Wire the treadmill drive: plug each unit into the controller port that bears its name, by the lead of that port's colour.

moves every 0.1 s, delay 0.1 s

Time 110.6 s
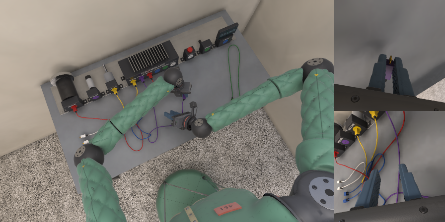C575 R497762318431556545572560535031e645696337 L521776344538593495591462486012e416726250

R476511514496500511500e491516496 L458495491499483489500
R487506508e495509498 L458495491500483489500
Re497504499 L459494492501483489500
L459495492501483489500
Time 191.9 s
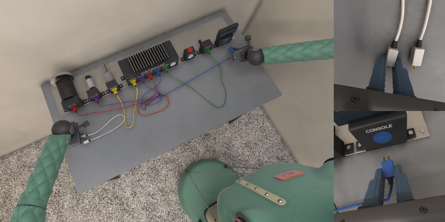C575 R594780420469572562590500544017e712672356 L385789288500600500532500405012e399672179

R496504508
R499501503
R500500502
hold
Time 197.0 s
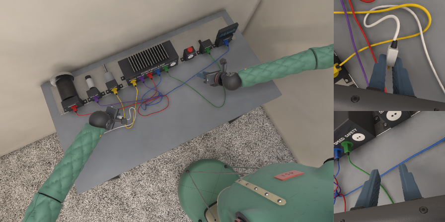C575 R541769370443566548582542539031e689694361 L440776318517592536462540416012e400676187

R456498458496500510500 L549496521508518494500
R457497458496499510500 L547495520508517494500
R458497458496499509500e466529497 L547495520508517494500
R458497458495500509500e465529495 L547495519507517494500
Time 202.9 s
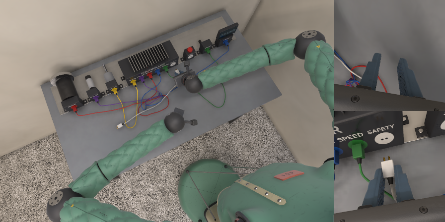C575 R514780382470573562590500544017e646695371 L517772309509595530475531408028e414706216

R497504509 L524506475491482503500
R498502505 L524505474490482502500e518522516
L525505474490482501500
L524505475490483500500
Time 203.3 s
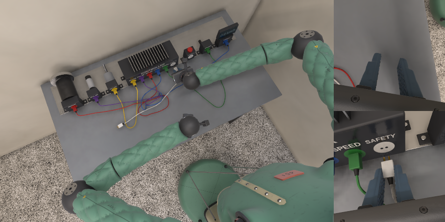C575 R513781385470573562590500544017e645695371 L527774300501598518499518402028e422716222

L524505475490483500500
L524505475490483500500
L523504477491484499500
L519504482493487499500
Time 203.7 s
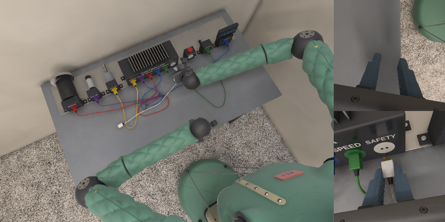C575 R513781385470572562590500544017e645695371 L536775290499600504523504403028e430726224

L512502488495492499500
L505501494
hold
L501501499
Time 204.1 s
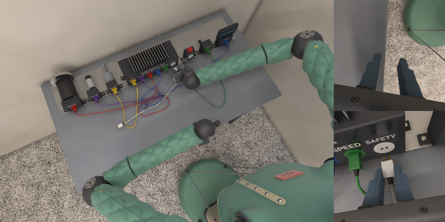C575 R513781385470572562590500544017e645695371 L540776287500600500529500404028e432729224

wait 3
L500501499
R500500498
hold
L500500499
hold
R500499500
R500498501501500500500
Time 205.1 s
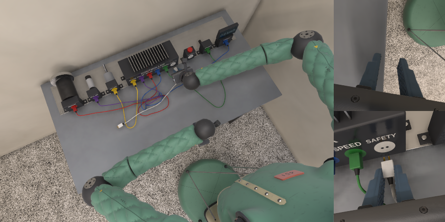C575 R513781385470572562590500544017e645695371 L539776287500600500529500404028e432729224

R500496502
R499497503
R498499504
R498500505
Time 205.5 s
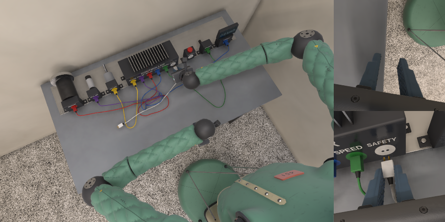C575 R512780386470572562590500544017e644695371 L539776287500600500529500404028e432729224

R498500506
R497500506e494497502
R497500506
R497500508
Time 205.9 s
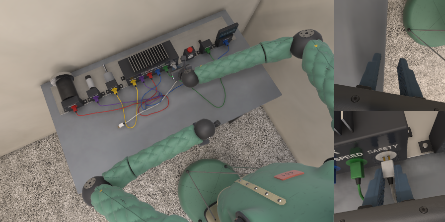C575 R511780388470572562590500544017e643694372 L540776287500600500529500404028e432729224

R496500510
R495501511
R495501513
R495501512
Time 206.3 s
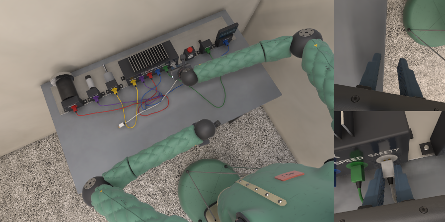C575 R510780390470573562590500544017e642693372 L540776287500600500529500404028e432729224

R497501508
R499500504
R501499499
R502499498
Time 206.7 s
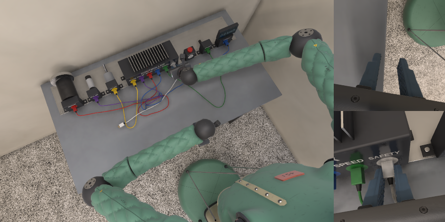C575 R510780390470573562590500544017e642693372 L539776287500600500529500404028e432729224

hold
R501499498
hold
R501499498501501500514
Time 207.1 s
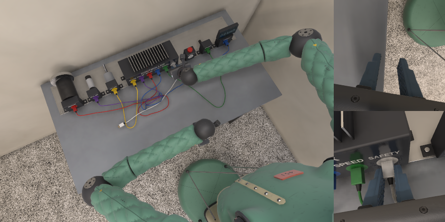C575 R510780390470572562590500544017e643694372 L539776287500600500529500404028e432729224

hold
hold
hold
R501499497500500500517
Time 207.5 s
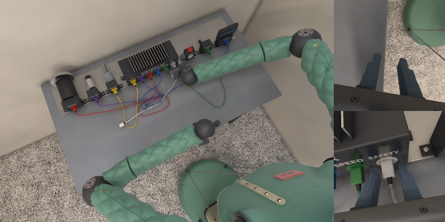C575 R511780390470572563590499543031e643694372 L540776287500600500529500404028e432729224

R503494493
R505487487500499500500
R503480479500497500500
R497475473500494500500
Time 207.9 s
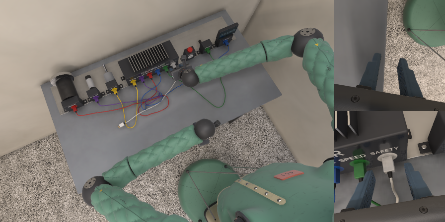C575 R512775385469572562589499545048e645692373 L540776287500600500529500404028e432729224

R485474469500490500500
R474477466499485500500
R466479463499481500500e480483507
R463481463499480500500e477483507
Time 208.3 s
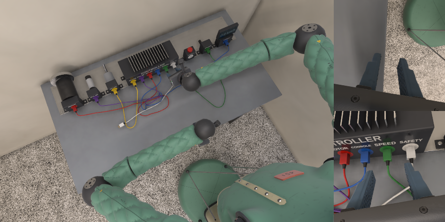C575 R503765372458572554579500562048e641687375 L539776287500600500529500404028e432729224

R462485462499479499500
R462491461499479499500
R463496461500479500500
R464500462499480500500
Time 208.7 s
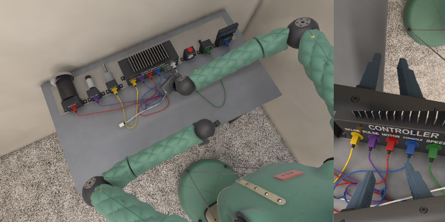C575 R488761356445573540558499582048e630682376 L539776287500600500529500404028e432729224

R463501461499479499500
R463501461499479499500
R465501462500480500500
R466501462500480500500
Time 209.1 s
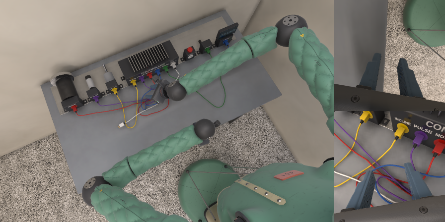C575 R473762340437574522532499595048e616678376 L539776287500600500529500404028e432729224

R465502461500479499500
R465503462499479499500
R466508462499480499500
R467514462500480499500
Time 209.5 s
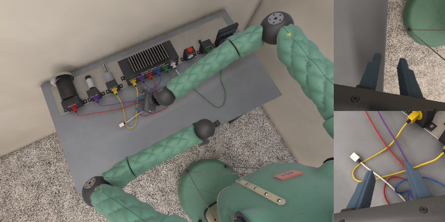C575 R459764324434575502503500600048e598671373 L539776287500600500529500404028e432729224

R467519462500480499500
R468523463500481499500
R475519471500484500500
R483515478500488500500e460486483
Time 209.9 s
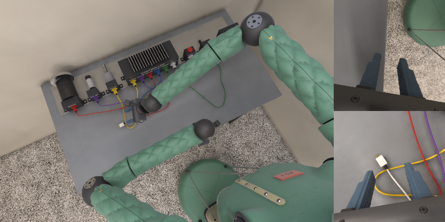C575 R446772309437576485477500597048e576664365 L539776287500600500529500404028e432729224

R491508488500493500500e476491489
hold
hold
hold
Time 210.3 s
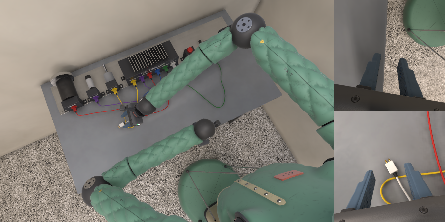C575 R444774306438576481471500596048e571662363 L539776287500600500529500404028e432728224

hold
hold
R499504498500500499487
R497510498500499499500
R493516497500498498500
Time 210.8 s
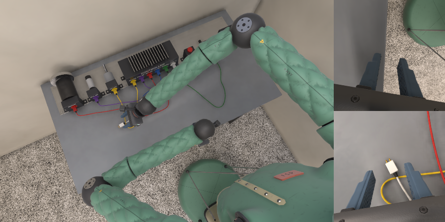C575 R443775306438576481471500596048e569661361 L539776287500600500529500404028e432728224

R492521498501497498500
R491521497
R494520498
R497515499500500500500
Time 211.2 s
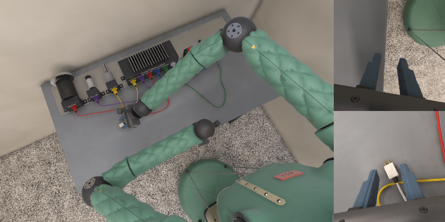C575 R439784305441578480468500595035e561662356 L539776287500600500529500404028e432728224

R499510499
R500505498
R501502498
hold
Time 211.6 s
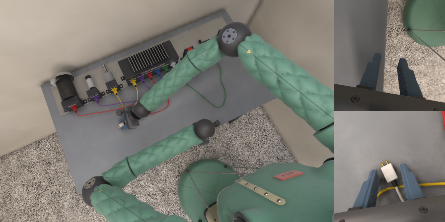C575 R438787304441578480468500595035e559664355 L539776287500600500529500404028e432728224

R502500500500500500465
hold
hold
hold
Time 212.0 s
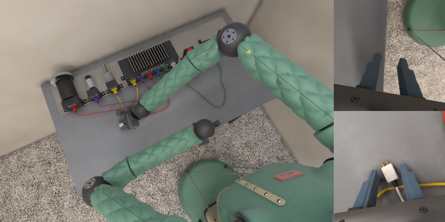C575 R438787305441578479467500595020e559664355 L539776287500600500529500404028e432728224

hold
hold
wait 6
R504495500 L494498498
R507490502 L484496495
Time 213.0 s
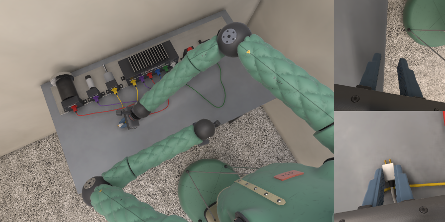C575 R439787305441578480467500595017e560663355 L538776287500600500529500404028e431728223

R511483504e510487509 L469491492
R515477505500501500500 L457488489
R522473508500503500500 L448485487
R528474510500506500500 L448485486
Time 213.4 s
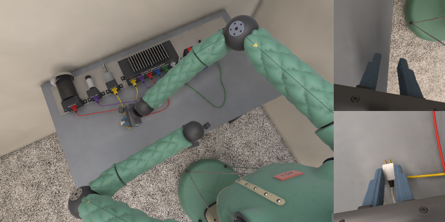C575 R444778307440578481469500595017e567659361 L522771282500600500529500404028e420717211

R538476515500512500500 L445484486
R544478518500515501500e565525525 L447484487
R549478521500518501500e569527522 L445484487
R549479520500518501500e564521517 L446485487
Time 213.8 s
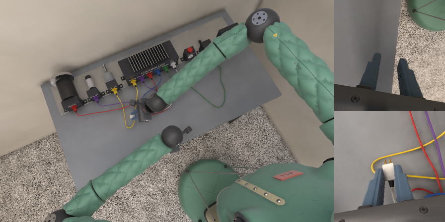C575 R460768315438578493488500599017e592666372 L500765277500600500529500404028e408700192

R550481521500519500500e560517513 L445485486
R550485523500518500500 L446485486
R550491526500519500500 L448485486
R549496529500519501500 L453486487
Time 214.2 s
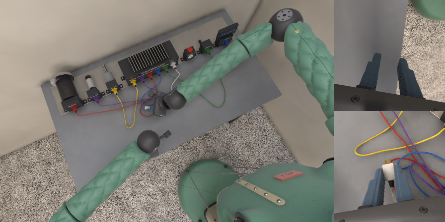C575 R480762325438578509515500599017e616672377 L478758270500600500529500404028e402681172

R548500532500519501500 L463489491
R549502533500518500500 L475493494
R550503533500519500500 L488497497
R549503532501519500500
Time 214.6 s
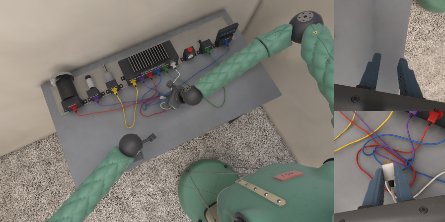C575 R500762339442577525541501591017e638677378 L466755267500600500529500404028e402672163

R548503532501519500500
R549503532500518500500
R550502533500519500500
R549502532501519500500
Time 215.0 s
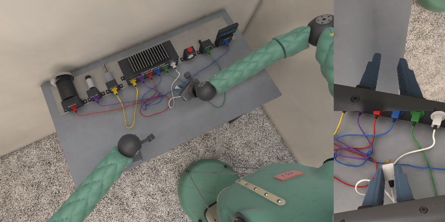C575 R519763353451577540563500578017e656679376 L466755267500600500529500404028e402672163

R546504533501518500500
R542506535500517500500
R533510539500515500500
R525514541501513500500
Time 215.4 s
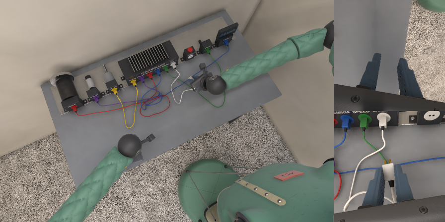C575 R535765368462577551580500560017e670680373 L466755267500600500529500404028e402672163

R520516543501512500500
R517516541500511500500
R512518540500509500500
R506518536501506500500
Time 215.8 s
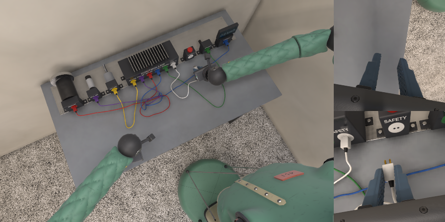C575 R541772386470577556588500547017e673682372 L466755267500600500529500404028e402672163

R499517532501504500500e489503502
R495515526
R494509518
R496505510
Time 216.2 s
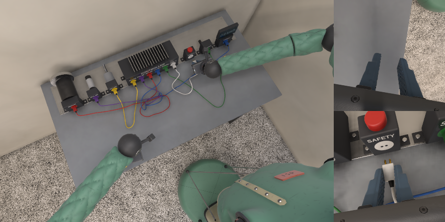C575 R540779397472577558590499544017e669683372 L466755267500600500529500404028e402672163

hold
R500501501
hold
hold
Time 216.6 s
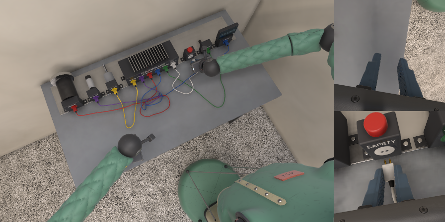C575 R539779398472577558590500544017e668683372 L466755267500600500529500404028e402672163

hold
R499499502
R497499505
R496499507
R497500506
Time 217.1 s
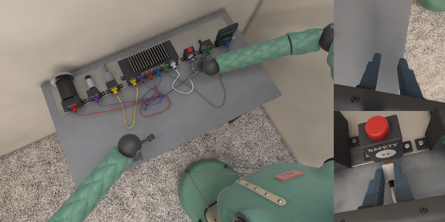C575 R538779400472577558590500544017e667683373 L466755267500600500529500404028e402672163

R497500506
R497500507500500501500
R497500508
R497500509
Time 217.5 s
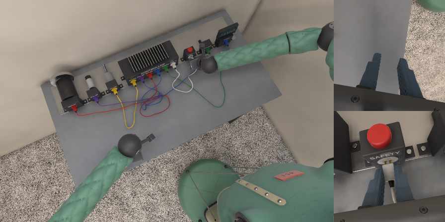C575 R536779402472577557590500544017e666683373 L466755267500600500529500404028e402672163

R496501511
R496501512
R497501510
R498501508
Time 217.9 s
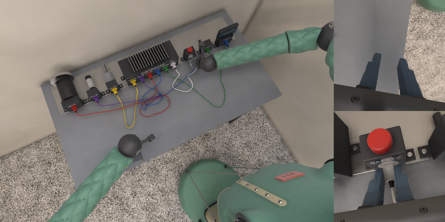C575 R536779404472578556590500544017e665682373 L466755267500600500529500404028e402672163

R500500503
R502499498
R502499497
R502499497
R502499497500500500500
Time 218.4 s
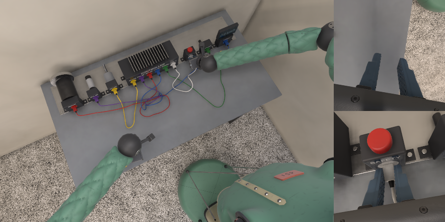C575 R536779404472577558590500544017e665683373 L466755267500600500529499404028e402672163

hold
R502499497500500500514
hold
hold
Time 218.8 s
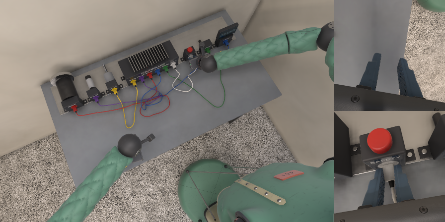C575 R536779403472577558590500544030e666683373 L466755267500600500529500404028e402672163

hold
R501500499 L501500500
R502495496
R505488490
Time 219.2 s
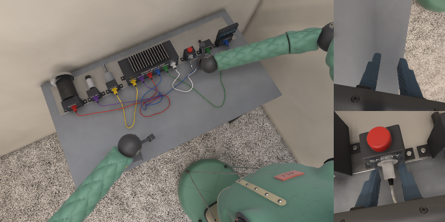C575 R536778403472577558590500544031e666683373 L466755267500600500529500404028e402672163

R509479482
R513473474
R516470467e518487499
R518469461e518485499
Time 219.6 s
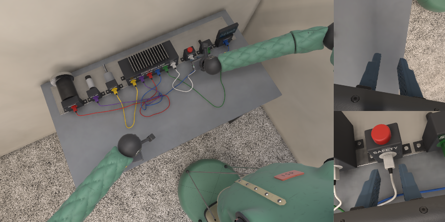C575 R540769395472577558590500544031e673678373 L466755267500600500529500404028e402672163

R520468457e519488497
R521469455e520490496
R521469455
R519472459
